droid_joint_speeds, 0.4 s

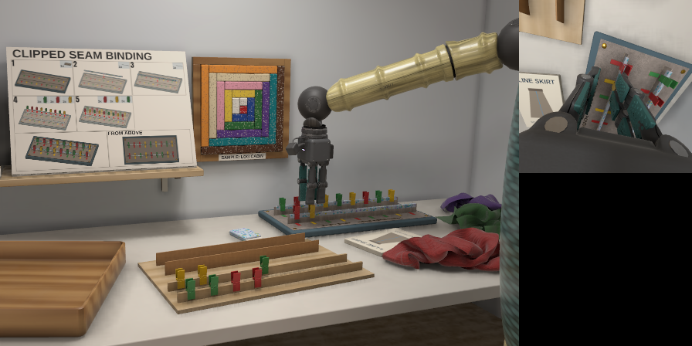R joints 105 23 62 80 108 71 -34, 871 -68 880, 1 0 -100, 99 -10 1, 28. Torso joints 602. Base. Camera -306 699 1200, 87 -46 -19, -46 -89 2

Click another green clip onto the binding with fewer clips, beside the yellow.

[0.08, -0.11, 0.01, 0.35, -0.05, -0.08, 0.38, 0.75, 0.000, 0.000, 0.000, 0.000]
